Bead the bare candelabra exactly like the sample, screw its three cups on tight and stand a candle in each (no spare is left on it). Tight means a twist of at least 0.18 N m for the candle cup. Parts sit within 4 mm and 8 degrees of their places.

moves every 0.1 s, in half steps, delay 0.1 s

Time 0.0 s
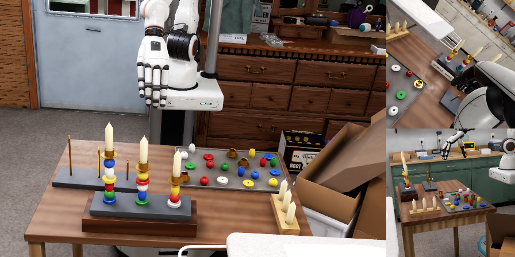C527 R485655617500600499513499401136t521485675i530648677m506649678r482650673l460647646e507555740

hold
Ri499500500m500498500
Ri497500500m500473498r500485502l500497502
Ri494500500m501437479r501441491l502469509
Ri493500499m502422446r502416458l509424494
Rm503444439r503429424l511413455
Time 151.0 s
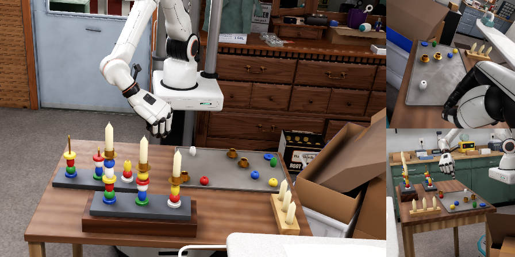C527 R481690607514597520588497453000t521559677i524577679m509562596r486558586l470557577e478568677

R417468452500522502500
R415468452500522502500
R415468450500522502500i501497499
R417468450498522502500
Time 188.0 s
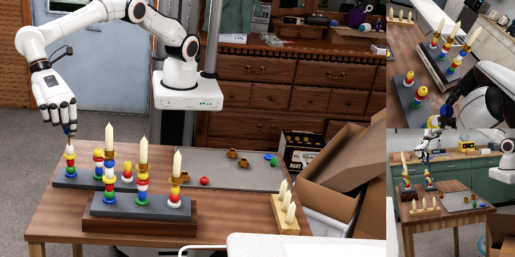C527 R417671567511599506560498420012t522542676i523587678m510564589r486561580l469560572e452594665

R502508502
R502506502
R502502502
hold
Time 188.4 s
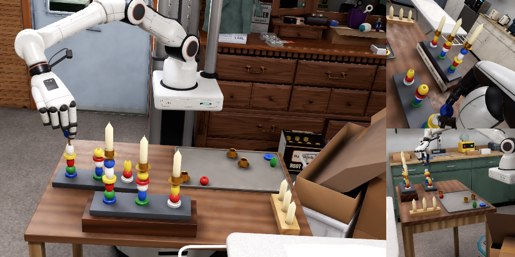C527 R417673567511599506560498420012t522542676i523587678m510564589r486561580l469560572e451595664

hold
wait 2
R504498504
R506498505i501490497
hold
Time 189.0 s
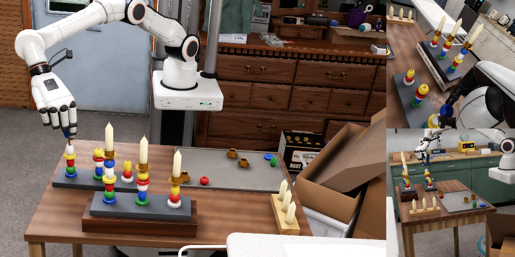C527 R417673567511599506560498420012t522542676i523587678m510564589r486561580l469560572e452594665

R504496502
hold
hold
R502514502
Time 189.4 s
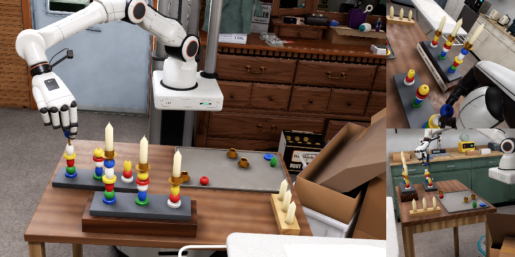C527 R417673567511599506560498420012t522542676i522587678m510564589r486561580l469560572e452594665

R502528502
R502532502
R504524502
R504514504
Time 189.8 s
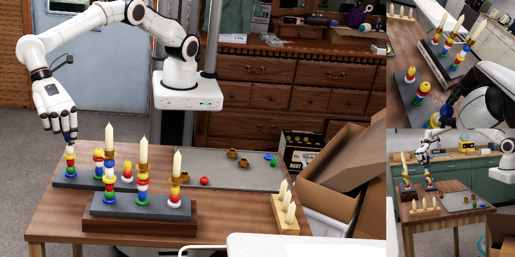C527 R417679567511599506560498420012t522542676i522587678m510564589r486561580l469560572e451596664

hold
hold
hold
R502496502t502506499i501495499
Rt501500500i500499500
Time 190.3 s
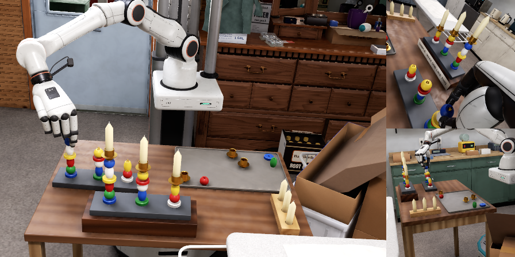C527 R417680567511599506560498420013t522542676i522588678m510564589r486561580l469560572e451596664

R502494502t500499500i500501500
R504490502t500498500i500501500
R504472502t500498500i500502500
R508452503t500498500i500503500
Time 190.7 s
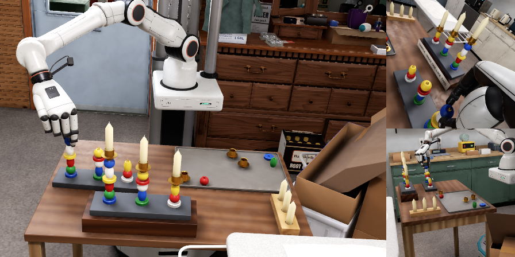C527 R418677567512599506560498420016t521540676i522589678m510564589r486561580l469560572e452595664

R540452507500496502500t500496500i499507500m500498506r500499502l501498504
R577472513498494504500t500497500m500499506r500497509l500498504
R597502515498494504500m499498511r500499507l501497508
R601524516498494502500m499500507r500499504l500499505
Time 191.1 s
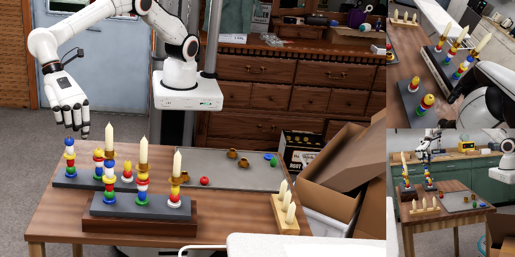C527 R434673569509599505562498422021t521537676i521597678m509562598r486559587l469557578e460583668

R601536516498494502500m499501506r500500503l501500505
R601536516498494502500m500500503l501500502
R603536518498494502500m500500503r500500503l501500502
R603538518498494502500m500500503r500500503l500500502
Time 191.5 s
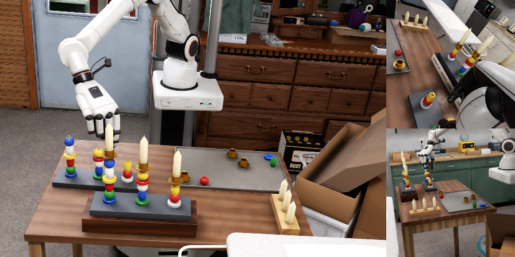C527 R456682572507600504566498425022t521536676i521597679m509562602r486558590l470557582e471575671

R601538516496494502500m500500503r500500503l500500502
R599538515496494502500m500500503
R601538516496494502500r500499502l501499501
R603538516496494502500l501499501
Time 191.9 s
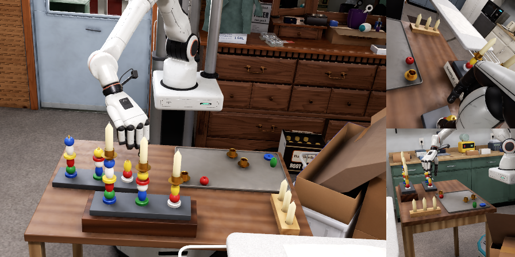C527 R478691575505600502569498428022t521536676i521597679m509562605r486558593l470556584e480571673

R599538517496494502500
R601538517496494502500
R601538516496494502500
R595536515496494502500
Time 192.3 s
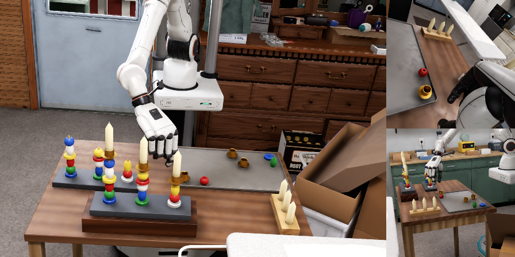C527 R498699578502600500572498430022t521536676i521597679m509562605r486557593l470555584e488569672

R577528513496496502500
R553518510
R528508505
R508500501
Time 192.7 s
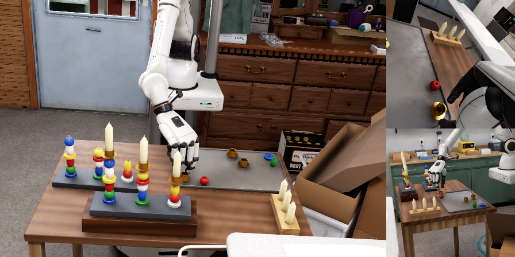C527 R510704579501600499573498432022t521536676i521597679m509562605r486557593l470555584e493569671

hold
hold
hold
hold
R498498502
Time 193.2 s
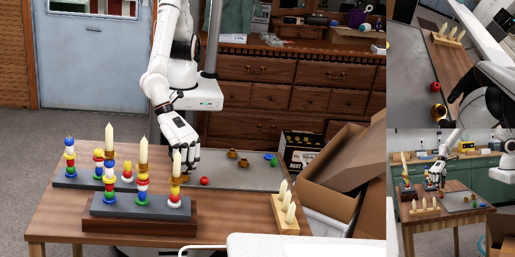C527 R510704579502600499573498432022t521536676i521597679m509562605r486557593l470555584e493569671

R498498500
R498498500500498500500
hold
hold
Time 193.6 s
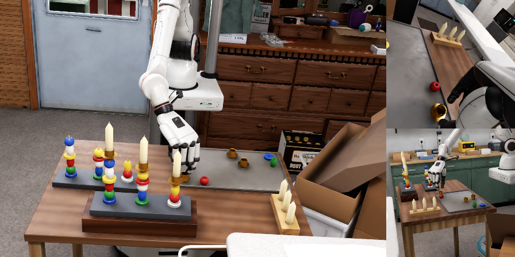C527 R510704579502600499573498432022t521536676i521597679m509562605r486557593l470555584e492569671

hold
R508514503
R516528504498502500500
R514532504
R504526502
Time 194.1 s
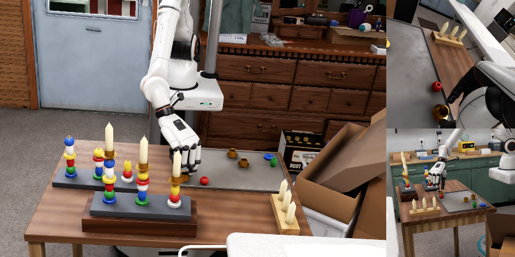C527 R512709579502600498573498432022t521536676i521597679m509562605r486557593l470555584e493571668

R500516502
hold
hold
hold
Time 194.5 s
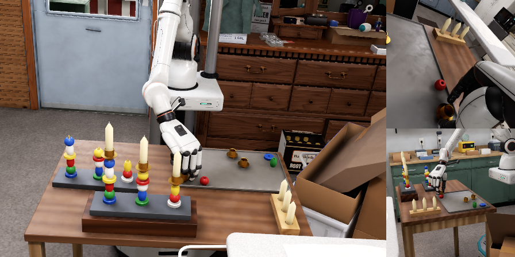C527 R512711579502600498573497432022t521536676i521597679m509562605r486557593l470555584e493572667

Rt500502500i500495499
Rt500504500i500493499
Ri500494500
Rt500504500i500496500
Rt500503500i500496500
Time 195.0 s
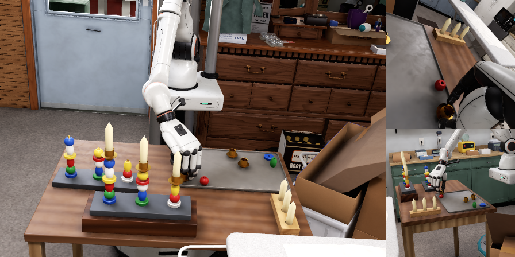C527 R512711579502600498573497432014t521541676i522590678m509562605r486557593l470555584e493572667

Rt500503500i500495500
Rt500503500i500495500
Rt500504500i500501500
Rt500503499i501496498m500500499
Rt500507498i501492497m500500496r500500497l500501497
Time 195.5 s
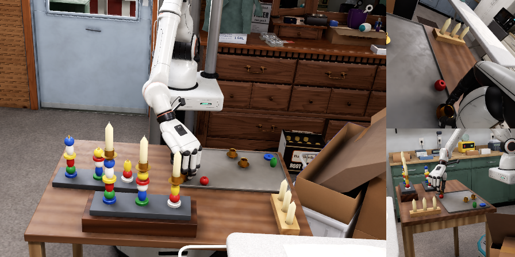C527 R512711579502600498573497432011t521543677i522588678m509562605r486557593l470555584e493572667

R498496502t501510497i502487496r500500496l501500496
R492476499i501489497m500500495r500500496l501501496
R480456496m500500495r500500496l501501496
R453446485i501491498r500500496
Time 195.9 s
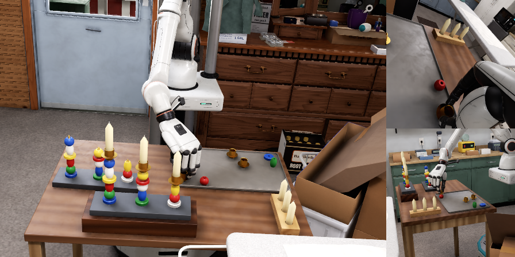C527 R510707579502600498573497432010t521543676i522586677m509562600r486557589l470557580e492570669

R430446476m500500496r500501496l500501497
R415450470m500500496r500501496l500501497
R413454470
R411456470i502490497m500500496r499501496l500501497
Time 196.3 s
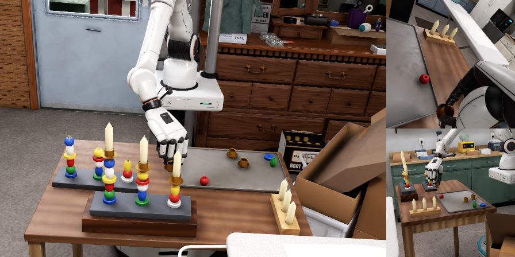C527 R496697573502600497573497432010t522543676i522586678m509563595r486558584l470558576e486570671

R411454470m500500496l500501497
R413454470
R419458473i501490497m500501497r500502498l500501498
R434466478
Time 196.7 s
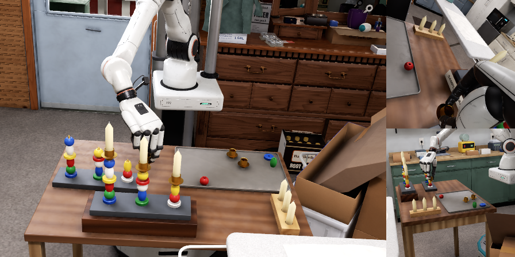C527 R474686566502600498573497432010t522543676i523586678m510563591r486559581l469559573e479574669

R453476485
R479488492
R496496500
R502498502
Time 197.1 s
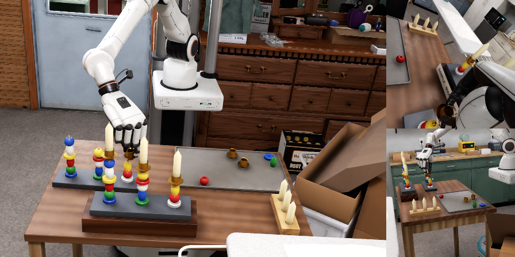C527 R468683563502600498573497432010t522543676i522586678m510564590r486560580l469560572e476576668

hold
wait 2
R502498502
hold
R502498502
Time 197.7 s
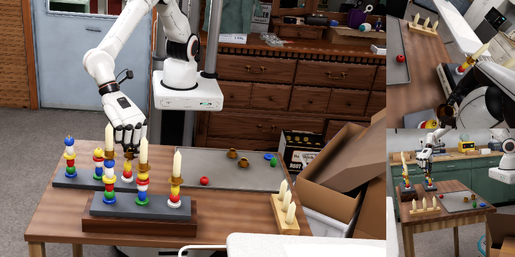C527 R468683563502600498573497432010t522543676i522586678m510564590r486560580l469560572e476575668

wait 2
R495500511
R490502519
R488502521
R488502519
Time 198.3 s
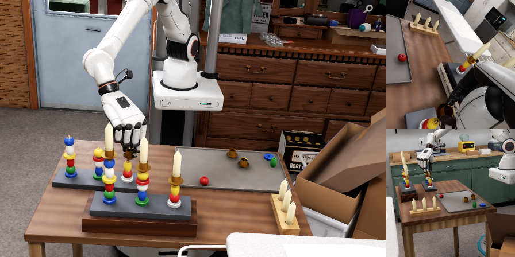C527 R467684566502600497573497432010t522543676i522586678m510564590r486560580l469560572e476574669

R495506511
R499508506502500500500
R502508502
R500506502
